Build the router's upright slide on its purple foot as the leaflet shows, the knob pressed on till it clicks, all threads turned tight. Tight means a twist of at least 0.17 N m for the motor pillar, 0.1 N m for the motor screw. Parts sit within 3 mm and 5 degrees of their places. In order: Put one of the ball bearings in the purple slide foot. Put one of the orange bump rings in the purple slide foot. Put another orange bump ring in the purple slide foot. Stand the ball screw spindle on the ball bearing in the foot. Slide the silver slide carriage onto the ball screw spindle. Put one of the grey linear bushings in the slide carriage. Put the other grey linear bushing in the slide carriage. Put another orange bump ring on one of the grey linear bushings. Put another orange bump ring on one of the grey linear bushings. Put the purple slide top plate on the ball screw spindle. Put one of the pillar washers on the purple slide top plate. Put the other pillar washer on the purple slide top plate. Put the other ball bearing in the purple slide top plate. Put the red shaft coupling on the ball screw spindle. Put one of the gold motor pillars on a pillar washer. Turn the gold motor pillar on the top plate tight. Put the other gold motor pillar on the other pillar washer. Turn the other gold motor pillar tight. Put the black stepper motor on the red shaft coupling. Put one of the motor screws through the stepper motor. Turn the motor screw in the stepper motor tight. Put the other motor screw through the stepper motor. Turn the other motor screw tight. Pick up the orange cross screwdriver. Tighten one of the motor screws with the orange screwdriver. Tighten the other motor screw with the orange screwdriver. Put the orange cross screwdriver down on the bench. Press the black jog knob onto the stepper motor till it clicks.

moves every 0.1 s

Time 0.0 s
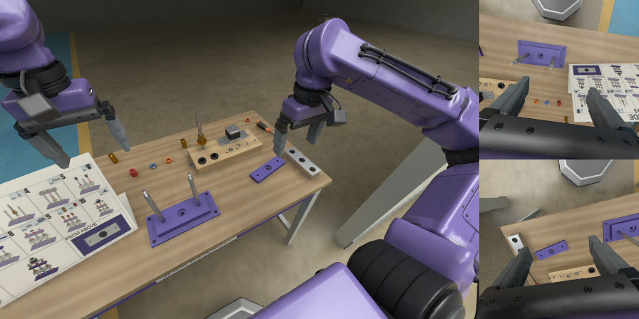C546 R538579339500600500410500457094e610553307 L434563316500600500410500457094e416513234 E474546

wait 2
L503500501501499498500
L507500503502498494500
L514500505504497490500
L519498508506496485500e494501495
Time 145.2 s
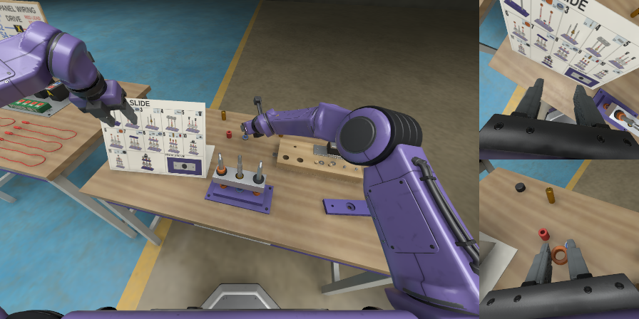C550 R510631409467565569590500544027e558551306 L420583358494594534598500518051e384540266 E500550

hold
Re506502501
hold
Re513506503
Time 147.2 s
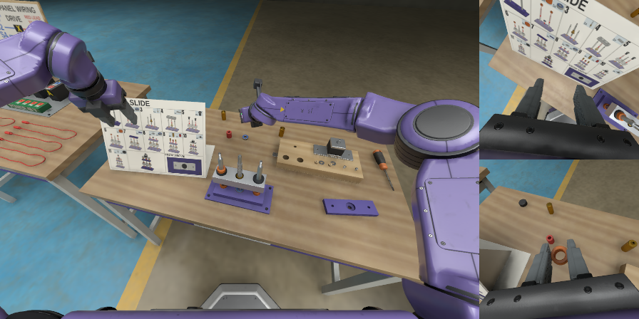C550 R509609399477564573595500530027e580547304 L420583358494594534598500518051e384539266 E500550

R506479426499514500500
R511484423499514500500
R515487422499514500500
R516489421500513500500
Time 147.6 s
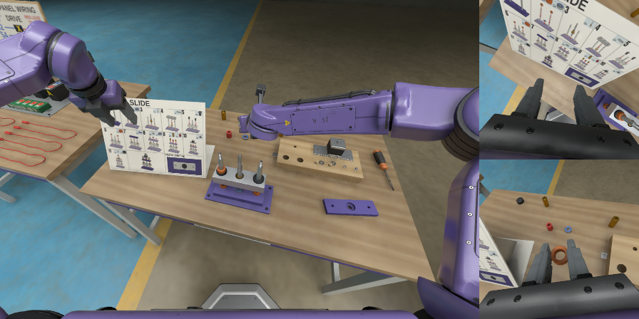C550 R511603377487564576599500516027e585535296 L420583358494594534598500518051e384539266 E500550

R517490421500513500500
R517492423499513499500
R517494427499513499500e502471472
R515497437499512499500
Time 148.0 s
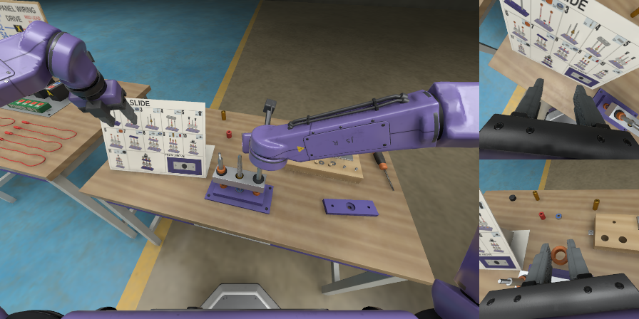C550 R516599354497564577600501504027e588526287 L420583358494594534598500518051e384540266 E500550

R512502451499509499500
R509505467499506499500
hold
R503504492499502500500
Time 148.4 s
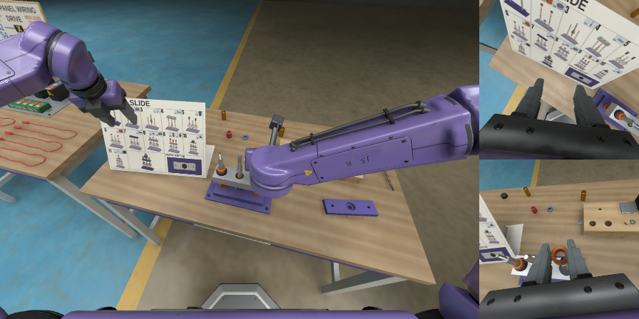C550 R519600342503564577600500496027e588522283 L420583358494594534598500518051e384540266 E500550

hold
hold
hold
hold
R500507500500500499500
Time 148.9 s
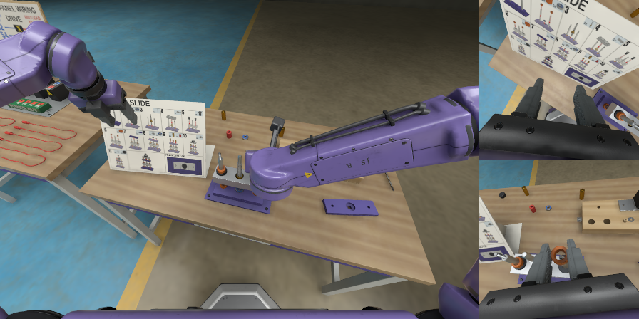C550 R519600341504564576600500495027e587522283 L420583358494594534598500518051e384540266 E500550

R499514500
R499520500
R500522500
R500520500
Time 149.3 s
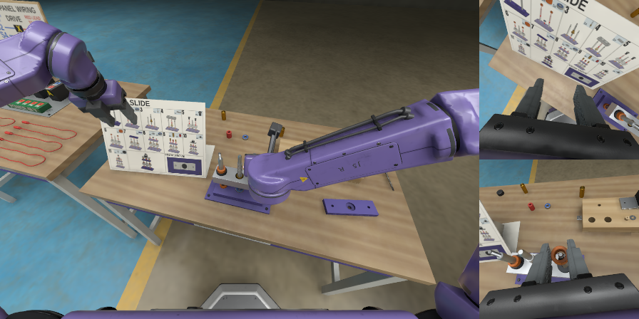C550 R519605341504564576600499495027e585523285 L420583358494594534598500518051e384540266 E500550

R501516500
R500513500
R500512500
R500519500
